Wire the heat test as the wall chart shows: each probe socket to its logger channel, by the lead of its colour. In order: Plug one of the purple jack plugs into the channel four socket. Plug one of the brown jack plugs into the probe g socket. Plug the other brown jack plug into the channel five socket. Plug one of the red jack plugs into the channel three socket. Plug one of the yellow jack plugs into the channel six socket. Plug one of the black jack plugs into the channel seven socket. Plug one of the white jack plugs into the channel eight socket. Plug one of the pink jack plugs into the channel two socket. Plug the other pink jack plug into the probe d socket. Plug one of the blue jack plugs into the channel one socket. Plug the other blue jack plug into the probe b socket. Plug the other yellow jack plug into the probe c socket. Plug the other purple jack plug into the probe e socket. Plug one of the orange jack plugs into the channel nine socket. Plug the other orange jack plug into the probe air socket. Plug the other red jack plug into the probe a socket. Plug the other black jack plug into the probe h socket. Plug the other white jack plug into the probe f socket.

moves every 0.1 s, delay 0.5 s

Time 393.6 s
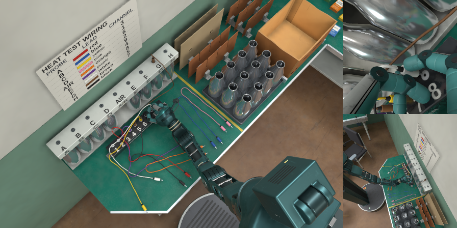C567 R478857408433531567523595479022t500530607i513507636m488507636e545824314

R499506500501500499500
R499508500
R500511500
R499511500
R498509500
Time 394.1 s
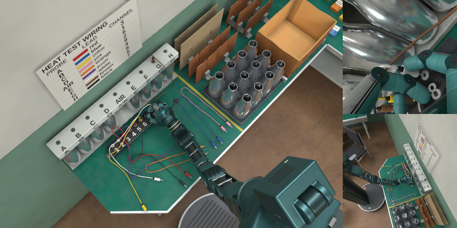C567 R477857408433531567523595479022t500530607i513507636m489506635e545824314

R499512499
R499513499t500499498
R499513500t500499497
hold
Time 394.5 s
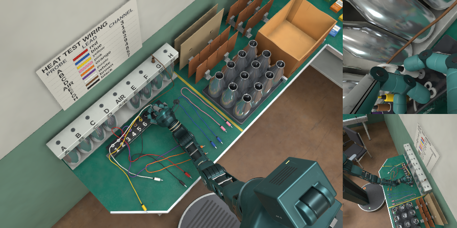C567 R478859408432530567524595481022t500530607i513508635m490506635e545823316

hold
hold
R499510499
R499507499
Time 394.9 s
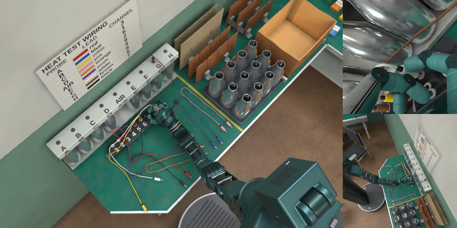C567 R478859408432530567523596481021t500529605i513508634m490506634e544822317

R499504499
R499501500
R500497501
R501494501
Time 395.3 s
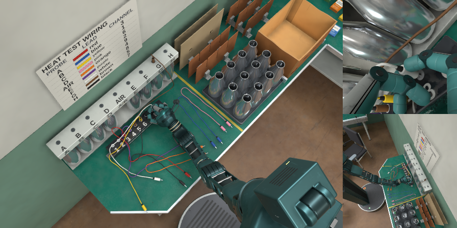C567 R478859409432530567523595481021t500529604i513508634m490506634e544822317

hold
hold
hold
hold
